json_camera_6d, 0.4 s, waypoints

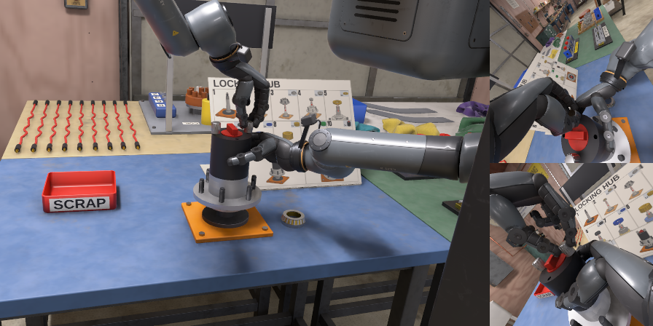R -28 -21 992, -97 22 -7, -16 -37 91, 77, tips 17 1 124, 28 94 124, 6 95 124, -17 94 121. L 9 -89 978, -8 93 35, -70 20 -68, 10, tips 16 -33 123, 25 -60 125, 6 -59 124, -14 -43 56. Base. Camera 505, 8 -93 -36
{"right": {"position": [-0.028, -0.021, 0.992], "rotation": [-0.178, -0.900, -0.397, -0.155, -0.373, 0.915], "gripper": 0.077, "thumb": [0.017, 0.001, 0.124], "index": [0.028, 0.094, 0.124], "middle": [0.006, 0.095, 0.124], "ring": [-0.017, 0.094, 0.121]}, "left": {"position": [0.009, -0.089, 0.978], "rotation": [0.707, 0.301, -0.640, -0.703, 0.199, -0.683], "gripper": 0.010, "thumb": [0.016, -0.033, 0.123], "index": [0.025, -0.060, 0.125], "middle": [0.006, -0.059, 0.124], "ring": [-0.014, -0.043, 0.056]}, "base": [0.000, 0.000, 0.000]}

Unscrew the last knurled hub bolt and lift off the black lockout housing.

{"right": {"position": [-0.028, -0.021, 0.991], "rotation": [-0.177, -0.902, -0.393, -0.155, -0.369, 0.916], "gripper": 0.062, "thumb": [0.021, 0.042, 0.119], "index": [0.030, 0.069, 0.125], "middle": [0.005, 0.081, 0.123], "ring": [-0.022, 0.088, 0.121]}, "left": {"position": [0.012, -0.091, 0.979], "rotation": [0.997, 0.072, 0.026, -0.002, 0.364, -0.931], "gripper": 0.000, "thumb": [0.022, -0.059, 0.112], "index": [0.024, -0.044, 0.118], "middle": [0.006, -0.049, 0.118], "ring": [-0.013, -0.043, 0.056]}, "base": [0.000, 0.000, 0.000]}
